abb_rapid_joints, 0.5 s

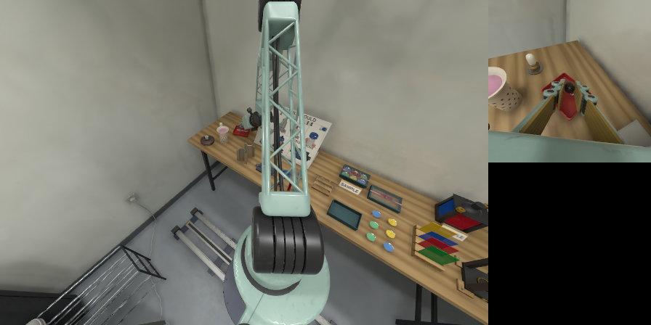R joints 54 54 116 -32 -40 -169, 653 -657 847, 67 -33 -67, -49 -87 -6, 24. Torso joints 159. Camera 27 148 1586, 40 -52 -75, -79 -61 0
MoveAbsJ [53.9,54.3,116.2,-32.4,-39.9,-168.9], vmax, fine, tool0;
g_MoveTo 24.4;
Set_torso [159.4];

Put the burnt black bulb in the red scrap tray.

MoveAbsJ [53.7,55.2,115.7,-31.7,-39.7,-169.5], vmax, fine, tool0;
g_MoveTo 15.0;
